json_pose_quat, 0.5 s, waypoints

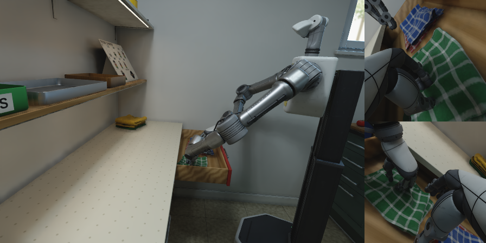R 540 24 812, 5 3 -100, 89 45 6, 104, tips 9 -10 133, 25 113 135, 7 113 135, -11 113 132. L 600 154 704, 20 2 -98, -37 93 -5, 22, tips 15 -29 134, 25 -66 136, 6 -69 135, -11 -69 131. Base. Camera 141 1264 1313, 43 -87 -26, -89 -46 7
{"right": {"position": [0.540, 0.024, 0.812], "rotation": [0.014, 0.523, 0.852, 0.024], "gripper": 0.104, "thumb": [0.009, -0.010, 0.133], "index": [0.025, 0.113, 0.135], "middle": [0.007, 0.113, 0.135], "ring": [-0.011, 0.113, 0.132]}, "left": {"position": [0.600, 0.154, 0.704], "rotation": [0.099, -0.188, 0.977, -0.009], "gripper": 0.022, "thumb": [0.015, -0.029, 0.134], "index": [0.025, -0.066, 0.136], "middle": [0.006, -0.069, 0.135], "ring": [-0.011, -0.069, 0.131]}, "base": [0.000, 0.000, 0.000]}

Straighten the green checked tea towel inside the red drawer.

{"right": {"ring": [-0.011, 0.112, 0.132]}, "left": {"position": [0.599, 0.156, 0.705], "gripper": 0.004, "thumb": [0.017, -0.037, 0.134], "index": [0.025, -0.054, 0.135], "middle": [0.006, -0.059, 0.136], "ring": [-0.011, -0.060, 0.131]}}
